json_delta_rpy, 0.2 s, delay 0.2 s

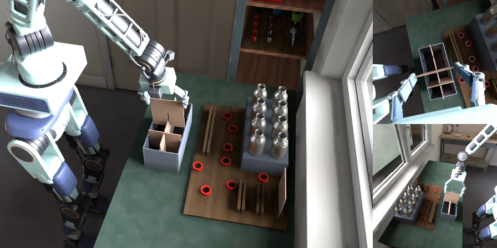R 427 37 222, 5 35 -94, 100 1 6, 113. Base. Camera 669 -811 1101, -13 65 -75, 98 21 1

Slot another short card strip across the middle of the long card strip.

{"arm": {"position": {"x": 3.3, "y": 0.1, "z": -2.7}, "rotation": {"roll": 0.1, "pitch": 0.7, "yaw": 0.0}, "grip": 0.76}}
